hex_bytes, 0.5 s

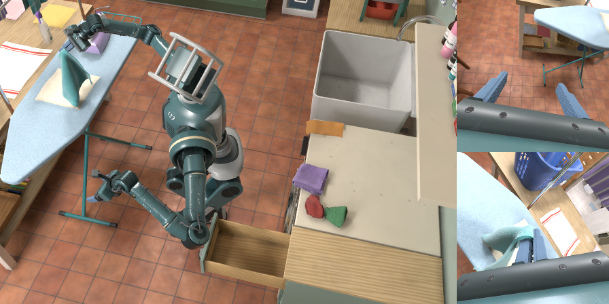R -722 1288 1566, -78 60 -14, -58 -63 52, 4. L -482 1409 918, -68 67 28, 39 0 92, 90. Base. Camera 2458, 0 79 61, 100 0 0

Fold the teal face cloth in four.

C827B069E8C17FA49DF0C8008008008008008002F4800800800
